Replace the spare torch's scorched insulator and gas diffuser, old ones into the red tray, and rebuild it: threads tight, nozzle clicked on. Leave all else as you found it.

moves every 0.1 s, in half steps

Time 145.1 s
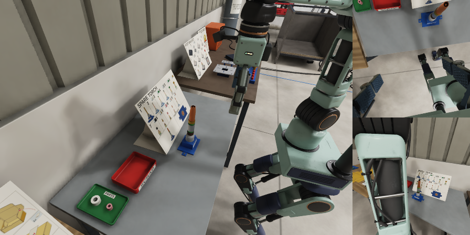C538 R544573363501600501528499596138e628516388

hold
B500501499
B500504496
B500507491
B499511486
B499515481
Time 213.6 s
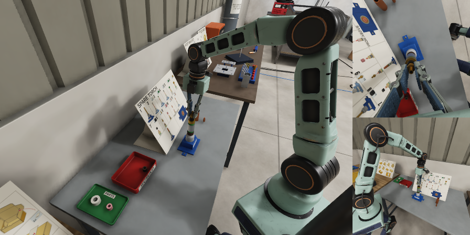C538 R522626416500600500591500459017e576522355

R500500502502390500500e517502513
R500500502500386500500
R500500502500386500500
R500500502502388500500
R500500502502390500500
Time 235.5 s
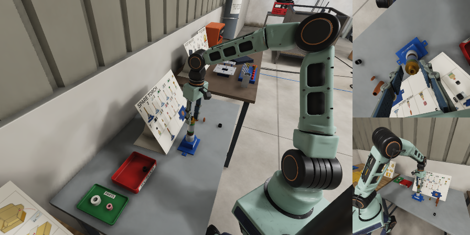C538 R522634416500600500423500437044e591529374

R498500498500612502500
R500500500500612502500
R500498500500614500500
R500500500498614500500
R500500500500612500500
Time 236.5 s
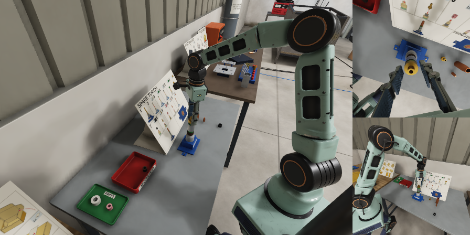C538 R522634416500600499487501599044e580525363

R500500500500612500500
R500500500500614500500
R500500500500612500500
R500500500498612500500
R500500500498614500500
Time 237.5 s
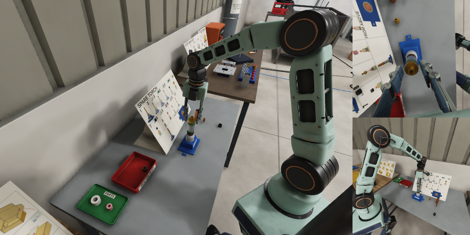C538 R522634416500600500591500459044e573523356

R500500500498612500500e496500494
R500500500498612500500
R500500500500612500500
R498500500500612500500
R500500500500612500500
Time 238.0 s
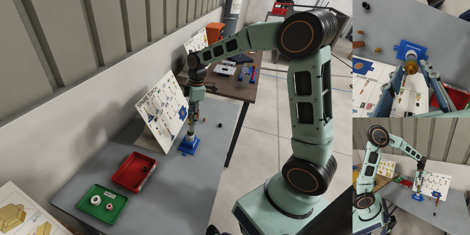C538 R522634416500600500509500400044e570524354

R500500500500614500500
R500500500500614500500
R500500500498596500500
R500500500500566500500
R500502500500542500500e473504479
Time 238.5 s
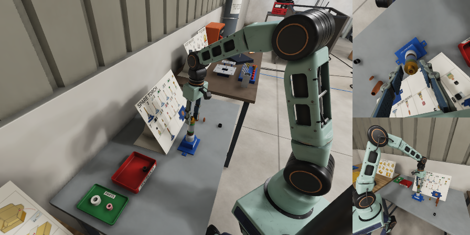C538 R522634416500600499430500428044e567524352

R500502498498534500500e446510462
R498502498498532500500e434516455
R500500500500532500500e430522453
R502500502500532498479e430528455
R500500502502520500500e455522470
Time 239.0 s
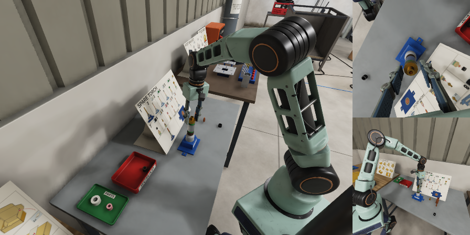C538 R522634416500600499410499457041e551529341

R500500502502508500500
hold
hold
hold
R498500500500494500500
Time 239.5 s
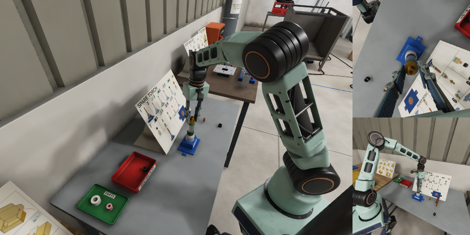C538 R522634416500600500408500461032e549530339

R498500500500456500500e496502500
R498500500500412500500
R498500500500392500500
R498498500502384500500
R498498500502384502500
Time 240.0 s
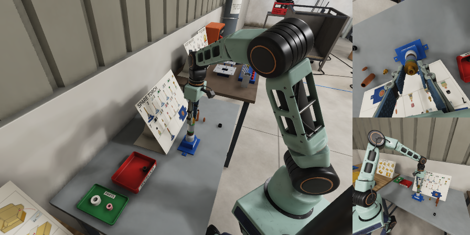C538 R522634416500600499460500409032e552528342

R500498500502388502500
R500498500502386502500
R500498500502384502500
R500498500502386502500
R498498500502388502500
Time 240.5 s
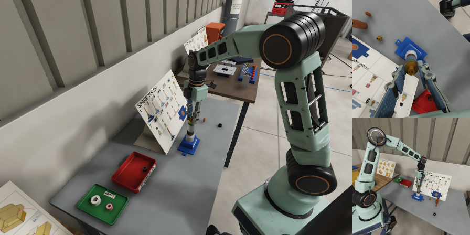C538 R522634416500600499561499421032e559526346

R498498500502388502500
R500498500502386502500
R500498500502388502500
R500498502502388502500
R498498502502386502500
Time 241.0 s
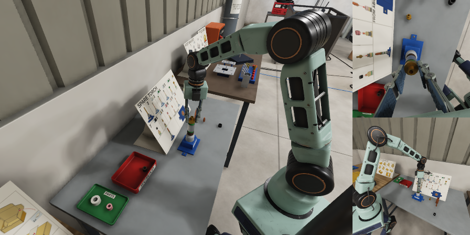C538 R522634416501600500599499513032e564524349

R498498502500386502500
R498496502500388502500
R498496502500386502500
R498496502500388502500
R498496502500388502500
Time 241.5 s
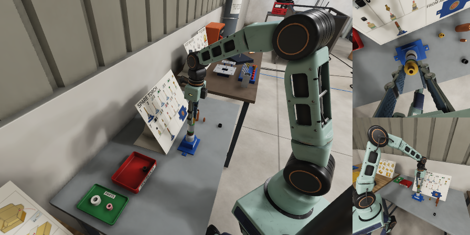C538 R522634416501600500536500593032e568524353

R498496500500386502500
R498496500500386502500
R498496500500388502500
R498496500500386502500
R498496500502386502500
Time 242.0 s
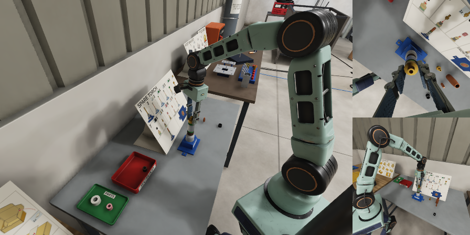C538 R522634416501600499436501577032e572524356

R498496500502386502500
R500496500500388502500e508498504
R500496500500386502500
R500496500502386502500
R500496500502390502500
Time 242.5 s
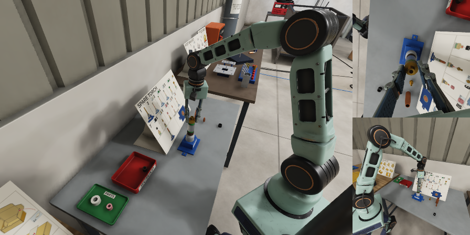C538 R522634416500600500402500481032e575524358

R500496500500416502500
R500498500500444500500
R500498500500460500500e529504525
R502500500500464500500e552512550
R502500500500464500500e563518561
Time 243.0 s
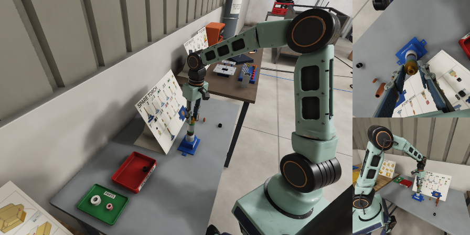C538 R522634416500600500427500432032e581525364

R502500500500466500500e563526563
R502498500500476500500e546522548
R502498500500488500500
hold
hold
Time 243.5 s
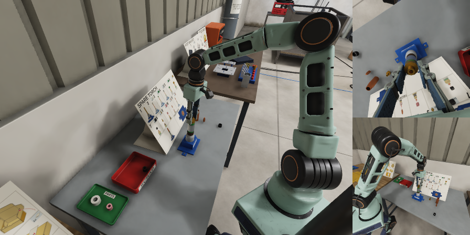C538 R522634416500600500441500419032e591529373

R500500500
hold
hold
hold
R502500500500500500512
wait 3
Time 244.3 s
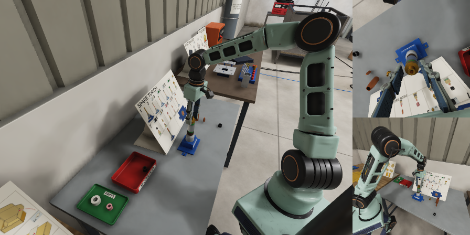C538 R522634416500600500441500419044e591529373

R498500500500506500500
R500500500500544500500
R500498500500588500500
R500498498500608500500
R500498500500612500500
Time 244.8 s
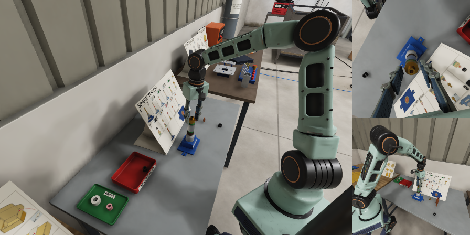C538 R522634416500600500408500462044e588527370

R500500500500612502500
R498500500500612502500
R500500500498612500500
R500498500498614500500
R500498500500612500500
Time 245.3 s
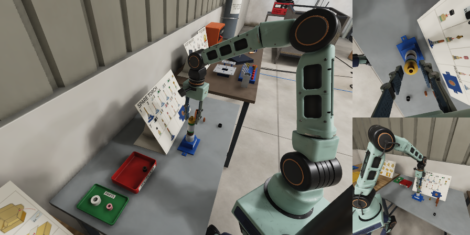C538 R522634416500600499421500562044e583525365

R500500500500614500500
R500502500500614500500
R500500500498614500500
R500500500498614500500
R500500500500614500500
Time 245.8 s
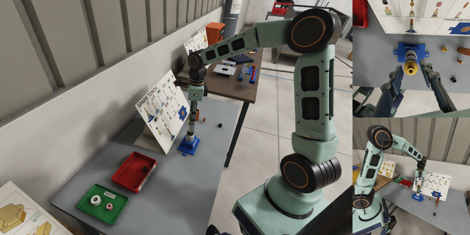C538 R522634416500600499516501599044e579524361

R498500500500612500500
R500500500498614500500
R500500500498614500500
R500500500500612500500
R500498500500614500500
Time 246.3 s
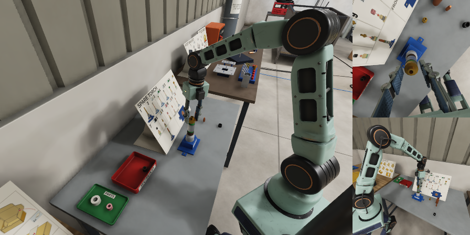C538 R522634416500600499590500544044e575524358

R500500500500612500500
R500500500498614500500
R500500498498612500500
R500500500500614500500
R500500500500614500500
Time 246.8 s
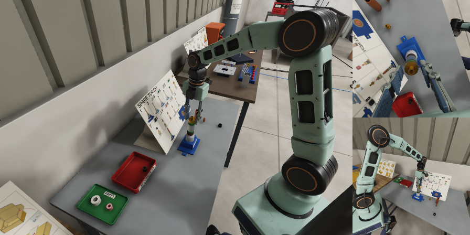C538 R522634416500600500575500434044e572523355

R500500500500612500500
R500500500498612500500
R500500500498612500500
R500500500500614500500
R500500500500612500500
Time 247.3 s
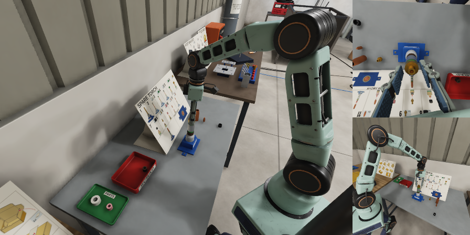C538 R522634416500600500480500402044e568524352

R500500498500612500500
R500500500498584500500
R498502500498550500500
R500502500500536500500e473506483
R500502498500534498500e448512464
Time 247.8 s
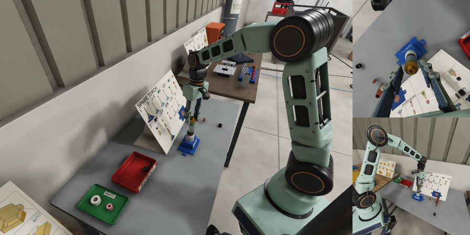C538 R522634416500600499422499438044e564524349

R498502498500532498500e434518455
R500502502500532500500e430524455
R500500502500530500479e436526459
R500498500500516500500
hold
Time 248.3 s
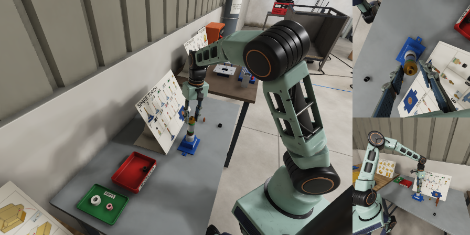C538 R522634416500600500408500460037e549529339

hold
hold
R498500500500500500500
R498500500500486500500e490506494
R498500500500444500500e496502496
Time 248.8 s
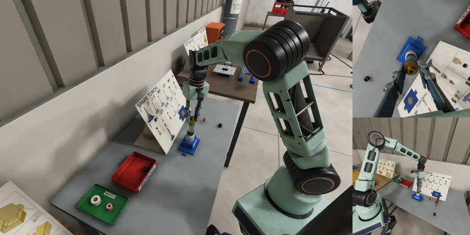C538 R522634416500600500410500457032e548530339

R498500500502404500500
R498500500502388500500
R500498500502386502500
R500498500502386502500
R500498500502386502500
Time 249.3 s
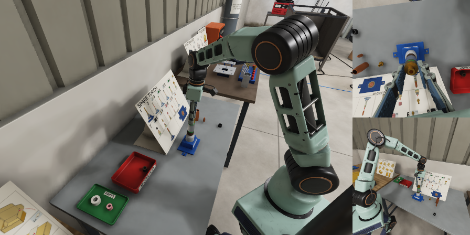C538 R522634416500600500486500401032e555527343

R498498500502386500500
R498498500502384500500
R500498500502388502500
R500498500502386502500
R500498500502386502500
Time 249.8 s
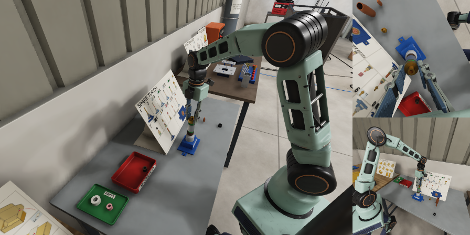C538 R522634416501600500580499440032e561525347

R500498500502388502500
R500498502500386502500
R500498502500388502500
R498498502502388502500
R498498500502386502500
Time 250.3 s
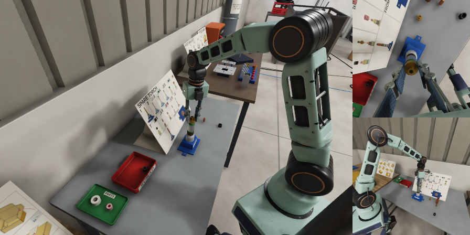C538 R522634416501600500591500540032e565524350

R498498502502386502500
R500498502500386502500
R498496502500388502500
R498496502502386502500
R498496500502384502500
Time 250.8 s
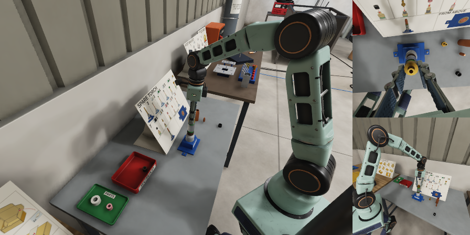C538 R522634416500600500510500600032e569523353

R498496500500386502500
R498496500502386500500
R500496500502386502500
R500496500500386502500
R500496500502386500500e508500504
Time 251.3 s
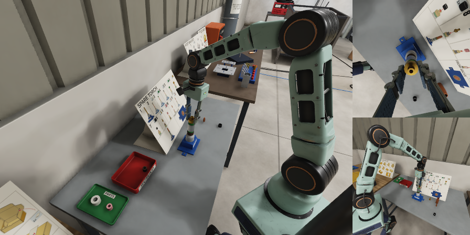C538 R522634416500600499417501556032e573523356

R500496500502388500500
R500496500502386502500
R500496500500386502500
R500498500500396500500
R500502500500424500500
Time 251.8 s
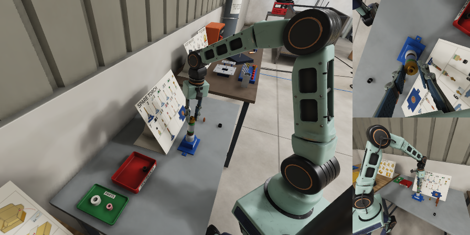C538 R522633416500600500409500458032e576524358

R502502500500452500500e510502512
R502502500500464500500e531504529
R502502500500466500500e550512550
R502500500500468500500e559520560
R500498500500466500500e561526562
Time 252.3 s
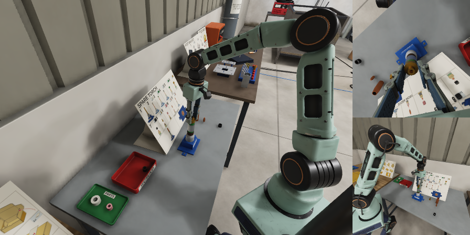C538 R522634416500600500432500427032e585526367

R500496502500476500500e546522548
R500496502
R502496500500498500500e510504510
hold
hold
